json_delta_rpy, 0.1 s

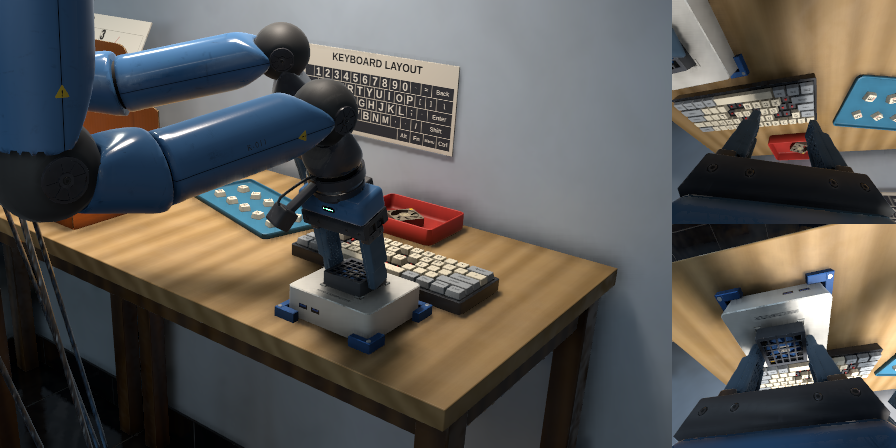R 430 -163 67, 30 9 -95, -30 95 0, 58. L 495 0 105, 33 -3 -94, 9 100 0, 64. Base. Camera -134 -934 491, 53 77 -36, 83 -56 3

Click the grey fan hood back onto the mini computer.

{"right": {"position": {"x": -0.9, "y": 0.0, "z": -3.2}, "grip": 0.46}}
